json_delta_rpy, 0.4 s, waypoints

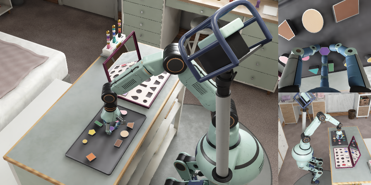R 462 185 22, 1 0 -100, 74 67 1, 30, tips 0 -22 146, 20 12 146, -20 11 146. Base. Camera -97 1076 1272, 30 -66 -69, -90 -44 2

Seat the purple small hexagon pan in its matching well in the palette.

{"arm": {"position": {"x": -0.1, "y": 0.0, "z": 0.1}, "grip": 0.18, "thumb": {"thumb_x": 0.0, "thumb_y": 2.2, "thumb_z": -0.2}, "index": {"index_x": -3.2, "index_y": -1.6, "index_z": -1.3}, "middle": {"middle_x": 3.9, "middle_y": -2.5, "middle_z": -1.3}}, "base": {"forward": -0.2, "left": 0.0, "turn_left": 0.0}}
